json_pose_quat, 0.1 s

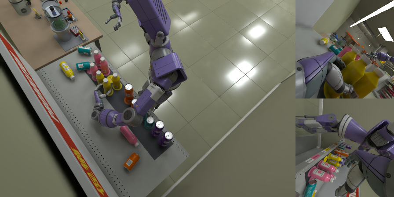R 253 -395 220, 75 56 -36, -60 80 0, 77, tips 15 1 124, 21 93 126, 4 93 126, -12 94 121. L 372 38 72, -75 -64 -16, -65 76 -4, 54, tips 17 -12 125, 21 -81 125, 4 -80 126, -13 -78 121. Base. Camera 303 682 1214, -16 -40 -90, -97 23 7
{"right": {"position": [0.253, -0.395, 0.220], "rotation": [0.539, -0.259, 0.782, 0.176], "gripper": 0.077, "thumb": [0.015, 0.001, 0.124], "index": [0.021, 0.093, 0.126], "middle": [0.004, 0.093, 0.126], "ring": [-0.012, 0.094, 0.121]}, "left": {"position": [0.372, 0.038, 0.072], "rotation": [0.603, 0.250, -0.720, 0.238], "gripper": 0.054, "thumb": [0.017, -0.012, 0.125], "index": [0.021, -0.081, 0.125], "middle": [0.004, -0.080, 0.126], "ring": [-0.013, -0.078, 0.121]}, "base": [0.000, 0.000, 0.000]}

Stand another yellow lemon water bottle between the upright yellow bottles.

{"right": {"gripper": 0.078, "thumb": [0.014, 0.000, 0.124], "index": [0.021, 0.093, 0.125], "middle": [0.004, 0.094, 0.126], "ring": [-0.012, 0.094, 0.122]}, "left": {"position": [0.381, 0.046, 0.077], "rotation": [0.604, 0.246, -0.721, 0.235], "gripper": 0.072, "thumb": [0.016, -0.002, 0.125], "index": [0.021, -0.093, 0.125], "middle": [0.004, -0.092, 0.126], "ring": [-0.013, -0.091, 0.121]}}
